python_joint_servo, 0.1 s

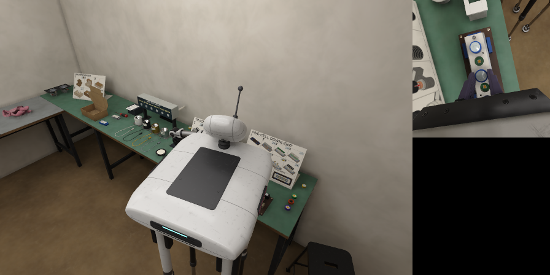R joints -25 96 -107 64 -73 102 9, 587 444 80, -9 -40 -91, -97 22 0, 27. Torso joints 673. Base. Camera -619 -267 1247, 75 33 -57, 41 -91 0
arm.servo_j([-0.434, 1.682, -1.868, 1.118, -1.267, 1.772, 0.164])
arm.gripper.move(0.027)
torso.move(0.673)
base.move(0.000, 0.000, 0.000)

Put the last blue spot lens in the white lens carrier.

arm.servo_j([-0.436, 1.673, -1.874, 1.113, -1.275, 1.763, 0.160])
arm.gripper.move(0.000)
